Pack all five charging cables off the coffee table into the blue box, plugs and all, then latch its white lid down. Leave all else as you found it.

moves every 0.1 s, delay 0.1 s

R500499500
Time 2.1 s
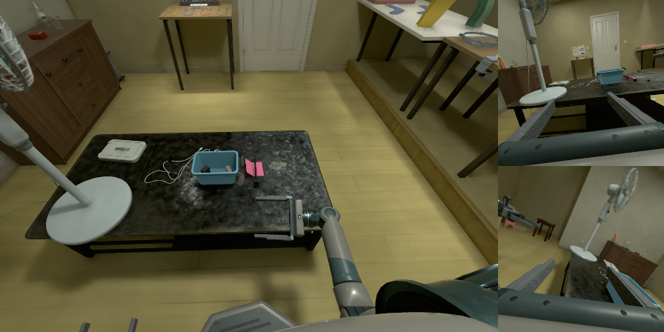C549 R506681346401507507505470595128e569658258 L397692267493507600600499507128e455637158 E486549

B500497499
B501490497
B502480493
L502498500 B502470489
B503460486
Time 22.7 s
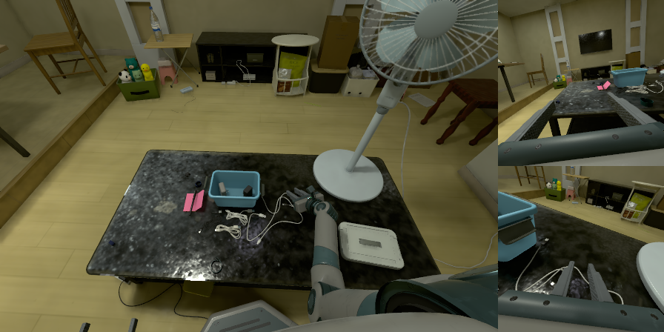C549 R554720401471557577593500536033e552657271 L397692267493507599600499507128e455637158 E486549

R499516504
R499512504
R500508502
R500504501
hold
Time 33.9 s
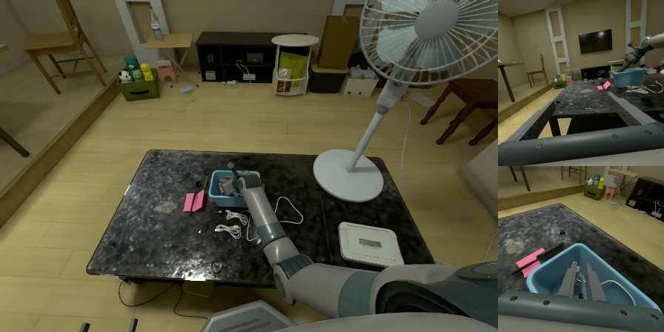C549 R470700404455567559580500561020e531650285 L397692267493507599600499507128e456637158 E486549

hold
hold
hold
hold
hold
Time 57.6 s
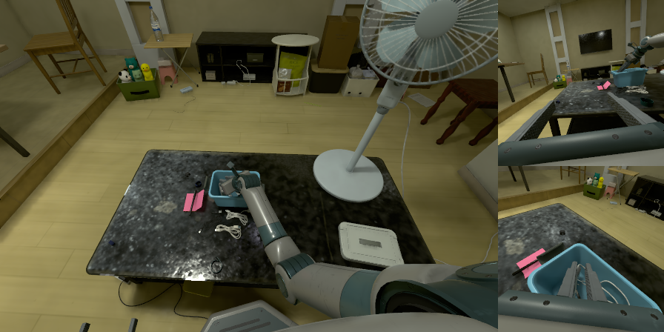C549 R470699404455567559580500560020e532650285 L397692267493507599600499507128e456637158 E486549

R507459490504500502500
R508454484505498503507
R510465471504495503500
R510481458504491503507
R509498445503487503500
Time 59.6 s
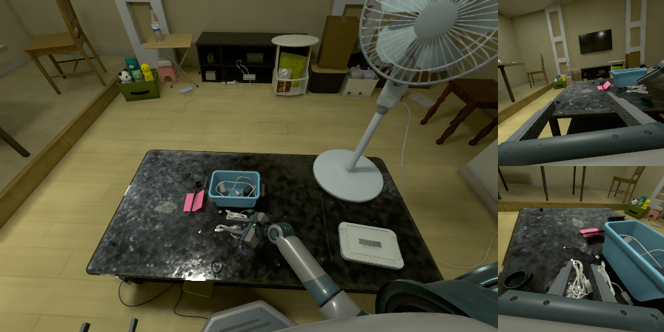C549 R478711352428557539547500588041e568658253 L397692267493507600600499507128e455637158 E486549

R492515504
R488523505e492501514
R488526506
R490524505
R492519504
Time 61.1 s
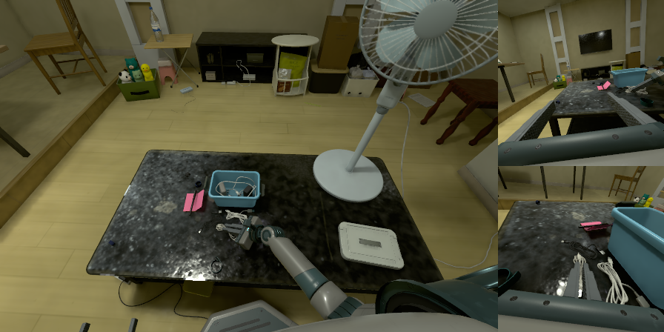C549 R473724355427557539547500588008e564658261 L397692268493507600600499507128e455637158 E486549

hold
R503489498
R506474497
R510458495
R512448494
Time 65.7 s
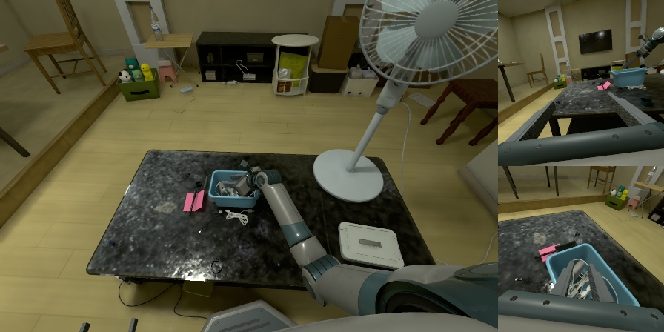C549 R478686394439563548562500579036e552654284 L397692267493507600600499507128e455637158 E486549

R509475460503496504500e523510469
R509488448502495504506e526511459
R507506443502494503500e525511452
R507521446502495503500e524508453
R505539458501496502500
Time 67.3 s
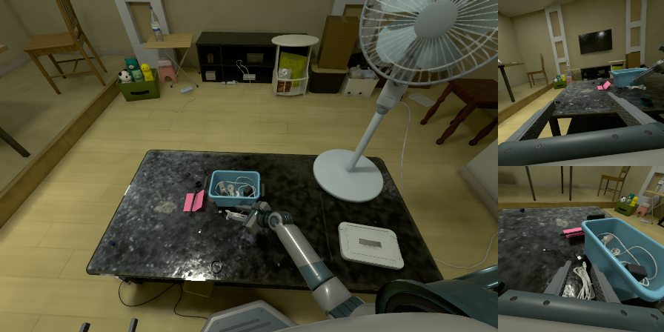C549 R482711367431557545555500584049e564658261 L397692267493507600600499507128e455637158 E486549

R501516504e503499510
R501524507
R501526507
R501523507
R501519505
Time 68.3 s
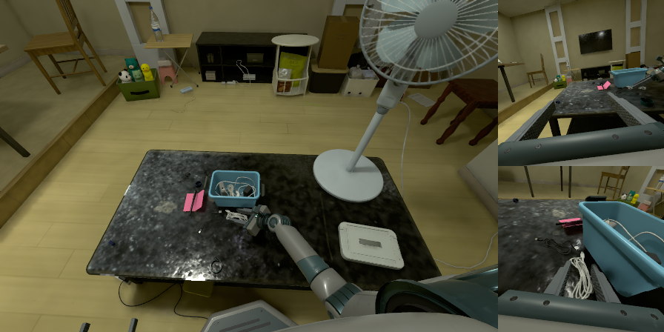C549 R483724371431557545555500584049e564657269 L397692267493507600600499507128e455637158 E486549

R499502500500499499460
R499502501500500499469
hold
hold
R499502501500500500500
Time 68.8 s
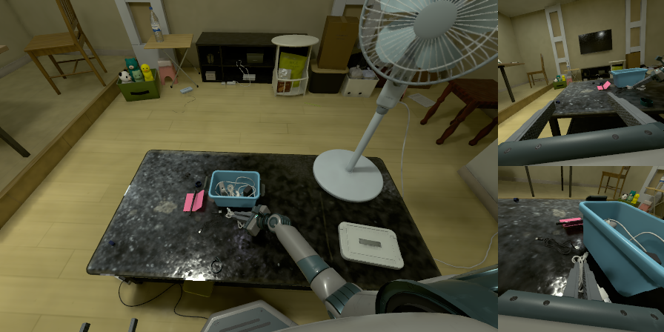C549 R483724371431557545554500584009e564657269 L397692268493507600600499507128e455637159 E486549

hold
hold
hold
hold
R499488498
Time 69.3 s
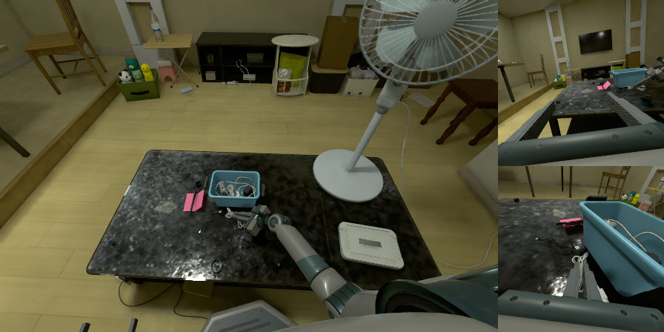C549 R483724371431557544554500584008e564657269 L397692268493507600600499507128e455637159 E486549

R499474494
R498457489
R499448486
R499443485
R500442487e503501481
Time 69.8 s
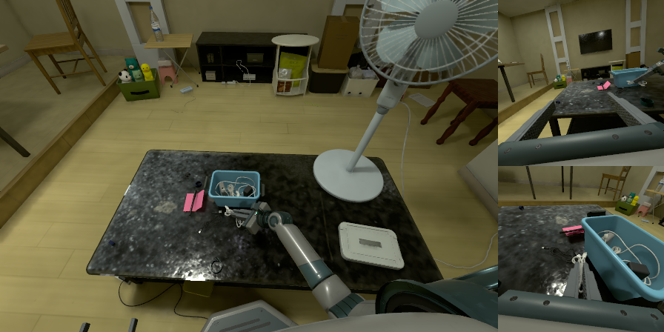C549 R482709367432558545554500584008e565658261 L397692267493507600600499507128e455637158 E486549

R500441490500501501500e502501487
R500440496e500500495
R501437504e497500505
R502435512500502500500e494499516
R502434521500502500500
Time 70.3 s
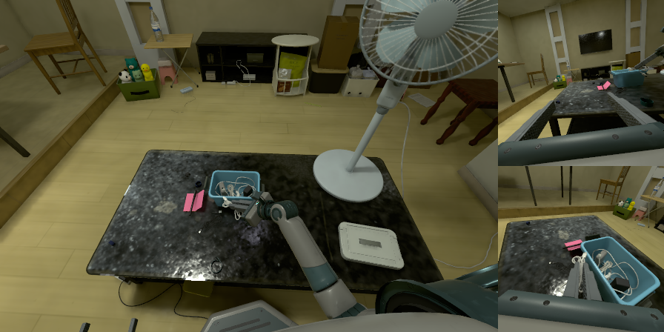C549 R482684366432557545555500583008e564659259 L397692267493507600600499507128e455637158 E486549

R503436528500503500500
R505442537500503500500
R507450544500503500500
R508463552500503500500e494488553
R510474556500503500500
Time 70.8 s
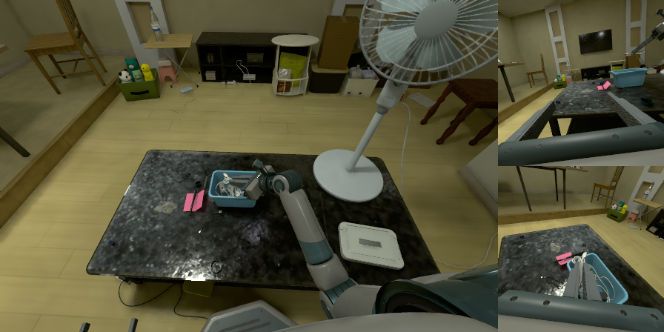C549 R484662381434558548559500581008e560656277 L397692267493507600600499507128e455637158 E486549

R510483553500503500500
R509488544
R506493528501502500500
hold
hold
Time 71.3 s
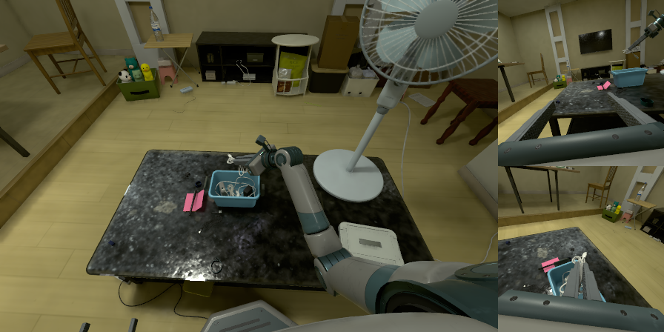C549 R488657397435558550561500579008e559651290 L397692267493507599600499507128e455637158 E486549

hold
hold
R500512501
R500526502499501500500
R499542503499501499500
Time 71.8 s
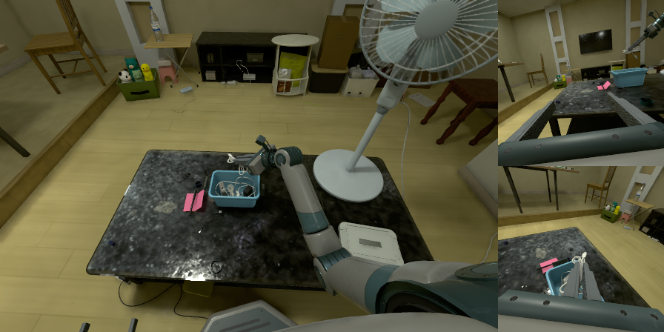C549 R487660398435558550561500579008e559652290 L397692267493507599600499507128e455637158 E486549

R498550504498501499500e499503493
R498553504498501498500e500502495
R499552504498501498500
R500547503498501497500
R500542501498500497500
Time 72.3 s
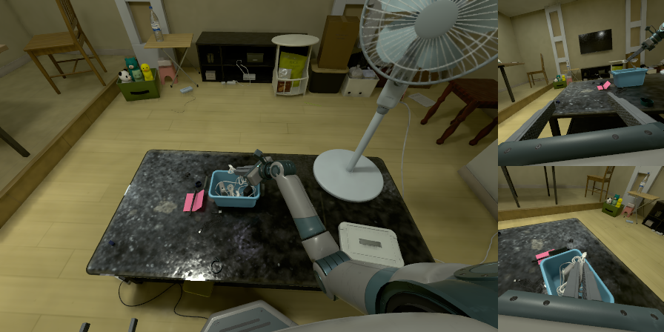C549 R487681400437560549562501579008e558652288 L397692267493507599600499507128e455637158 E486549

R500538500498500496500
R500537500497500496500
R500535500497500496500
R500531500497500496528
R500521499
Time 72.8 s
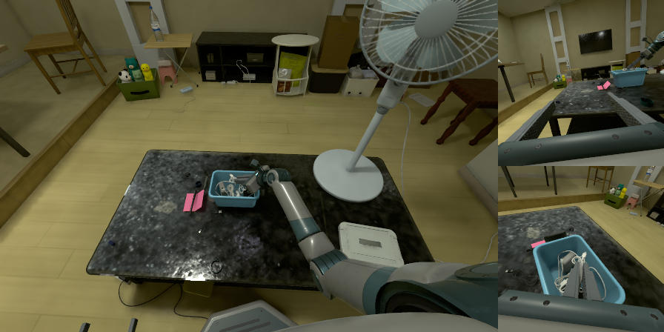C549 R486697400440565546561501579014e556652289 L397692267493507599600499507128e455637158 E486549

R500511499
hold
hold
hold
hold
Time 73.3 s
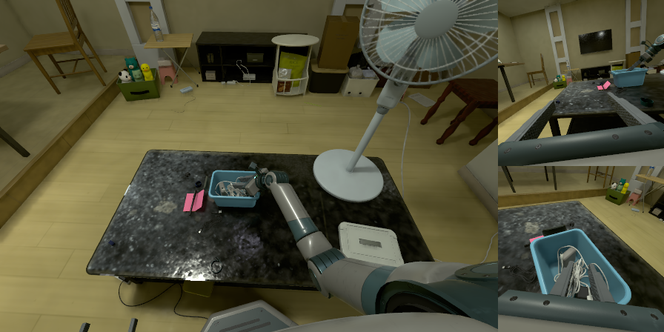C549 R486700400441567546562500579036e555652289 L397692267493507599600499507128e455637158 E486549

hold
hold
hold
hold
hold
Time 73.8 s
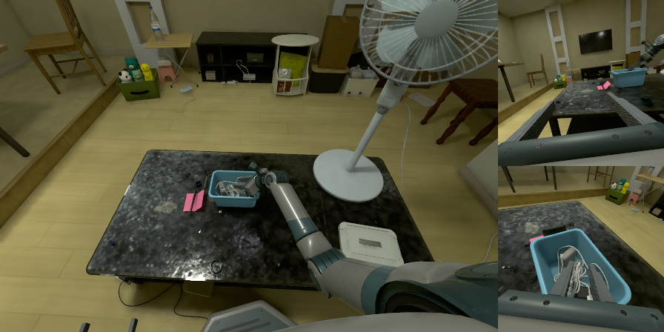C549 R486700400441567546562500579036e555652289 L397692267493507599600499507128e455637158 E486549

hold
hold
hold
hold
R501497499 L502500502500501500491
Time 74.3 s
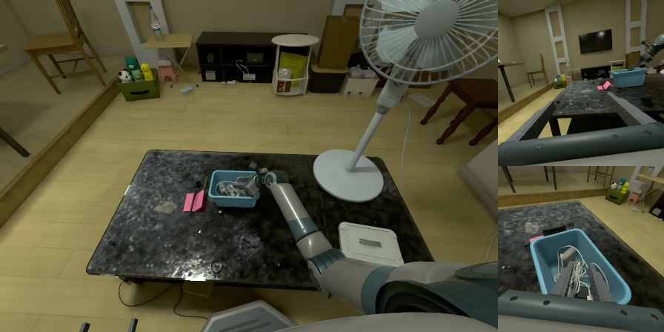C549 R486700400441567546562500579036e555652289 L397692267493507599600499507128e455637158 E486549

R503486498501500501500 L508502513498504501500
R506473496502500502500 L517505528496508502487
R511459493502501503500e515503490 L526508544493513503500
R515452489503501504500 L533510554492516504487
R525452485503502504500 L535511558491518505500
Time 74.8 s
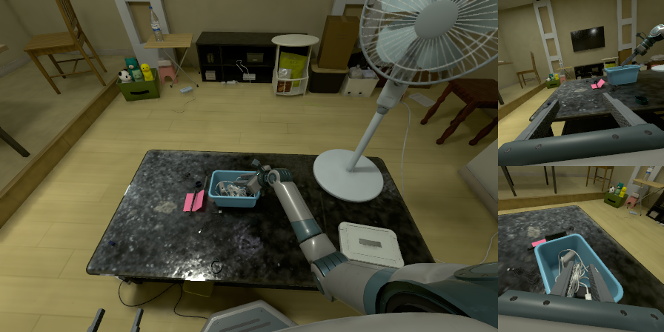C549 R489689398440564548562500578036e559653286 L404694279505513599600502495094e448639160 E486549

R535458480503502504500 L536511560490518505488
R546466476502503503500 L537511559490518505500
R553473473502504502500 L537511559490518505488
R559478471502505502500 L537512559490519504500
R560481470502505502500e544501462 L536512559490519505487
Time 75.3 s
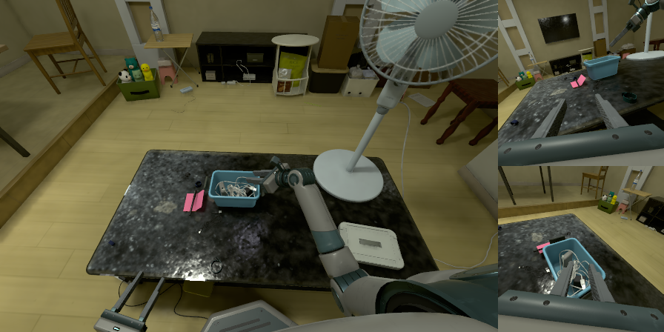C549 R507675389440560553566500575036e571655274 L420700304528527592595506469070e425644170 E486549

R561482470502505502500 L536512558490519505500
R561483471501505502500 L536512558490518505490
R561483471501505502500 L535512557490518505500e449509573
R561483470501505502500 L534512557489518505500e464510579
R561483470502505501500 L534512557489519505500
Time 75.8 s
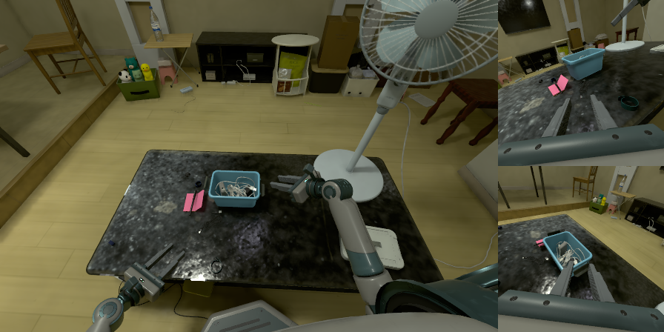C549 R532668376443558558572500570036e589654258 L435705328548540578584506445047e402649196 E486549

R561483470502505501500 L534512557489519505500
R561483471502505501500 L534512557490519505500
R559483471502505502500 L533511556490518505500
R553484474501505502500 L529509551491516504500
R544487478501504501500 L525507542492514504500
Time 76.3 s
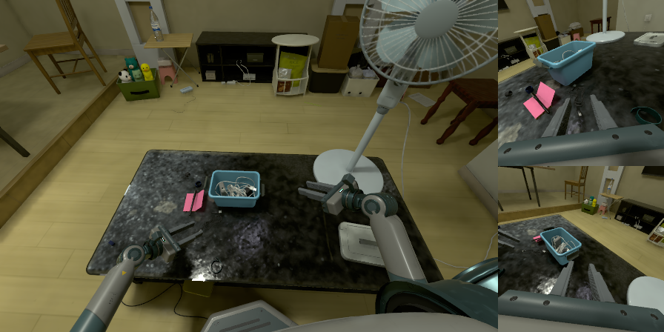C549 R557661364446555564577500564036e603648240 L449710352563553557566502425047e399650232 E486549

R528491486 L516504527
R514495492 L508501514497505502500
L502500504
hold
hold
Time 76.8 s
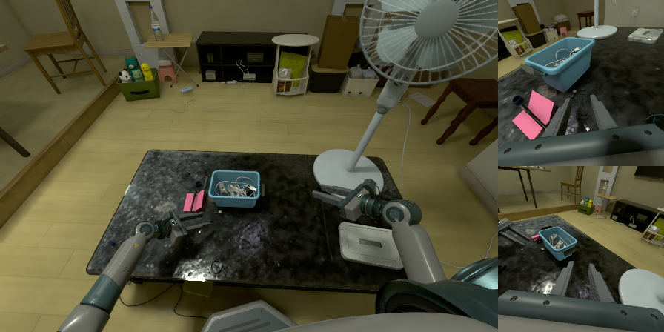C549 R564659361447555565578500563036e607645235 L453711359566558549560500420047e400649244 E486549

hold
hold
hold
L500498499
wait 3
L502508501
L504516503
L507524504
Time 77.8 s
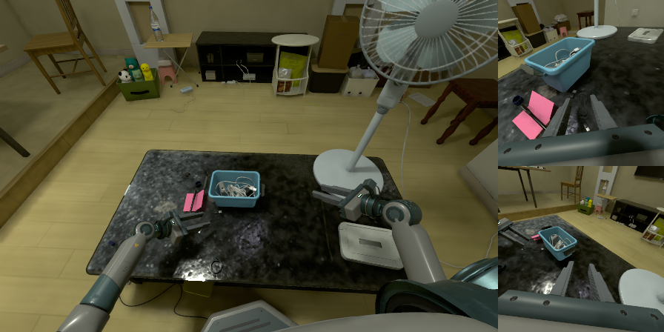C549 R564659361447555565578500563036e607645235 L453712359565558549560500420047e401649245 E486549

L507525505
L506523504
L505519503
L504516502501499500500
L503513502
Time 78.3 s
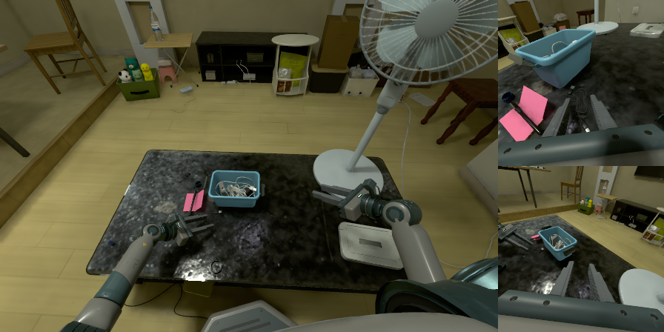C549 R564659361447555565578500563036e607645235 L455722361566557549560500420047e407650250 E486549

L502509501
L501504501500500500500
hold
R499500499 L500501500500500500460
L500501499500500501460
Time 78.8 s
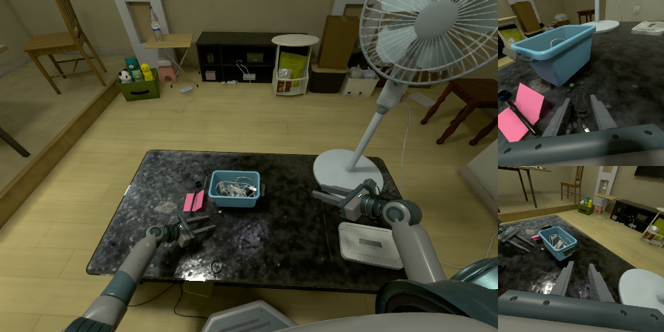C549 R564659361447555565578500563036e607645235 L456724361566557550560500420047e408650251 E486549

L500501499500500501464
hold
hold
hold
L497488498
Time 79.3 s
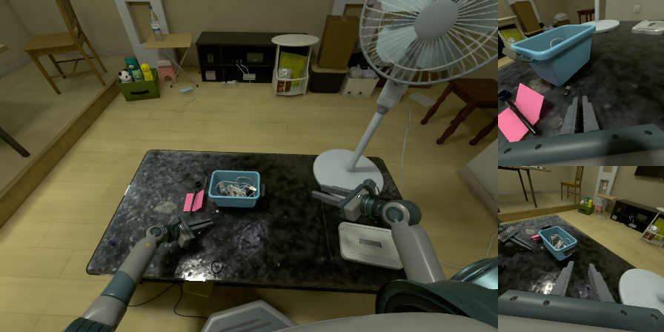C549 R563660361447555565578500563036e607645235 L456724361565557550560500420009e408650251 E486549

L494474496500499500500e487500486
L491457493e478498479
R500498499 L489447491500499499500e474496477
L488443490500499499500e472493478
L489441491500499499500
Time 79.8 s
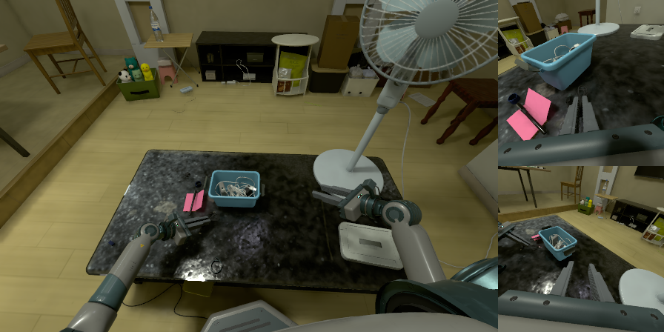C549 R563659360447555565578500563036e607645235 L453711359564558550561500421008e400649243 E486549

L493441494500498499500
L497440498501497499500
L504437505501495499500
L510435511501493500500e499499504
L517435519500491500500
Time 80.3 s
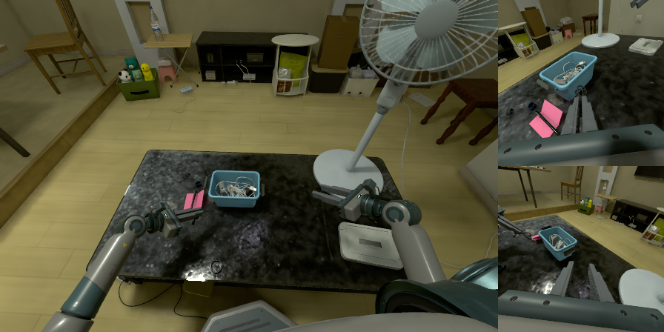C549 R564660361447555565578500563036e607645235 L451687358562557553565500424006e392646240 E486549

L522438525500489500500
L525446534500489500500
L528455541501489500500
L530467547501490500500
L532476551501490500500
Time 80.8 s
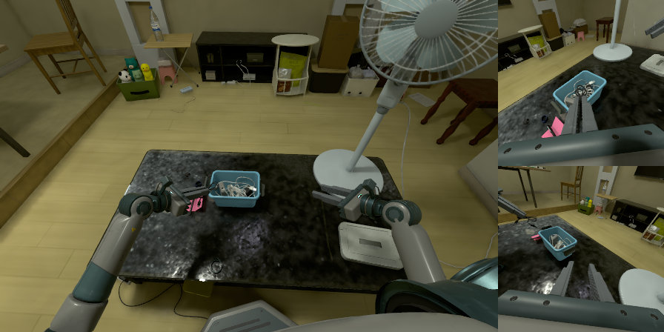C549 R564660361447555565578500563036e607645235 L461665371554557561575500434006e403648253 E486549

L532484553500490500500
L532488553500491500500
L528491547500492500500
L524493539501494500500
L515495525501496500500
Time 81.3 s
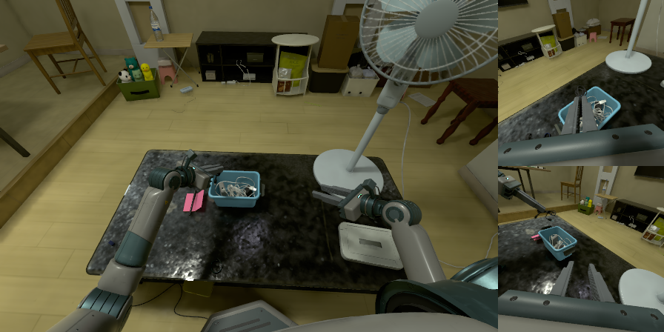C549 R563660360447555565578500563036e606645235 L474659392547558567582500443006e420645270 E486549

hold
hold
hold
hold
hold
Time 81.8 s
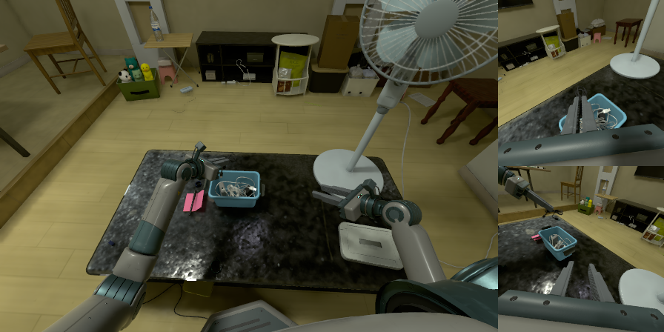C549 R563659360447555565578500563036e607645235 L477658397545557569584500445006e422645273 E486549

L499499499500499500500
L499501499
L499511499e505503497
L499525499e506504495
L500539499499499501500e507505493
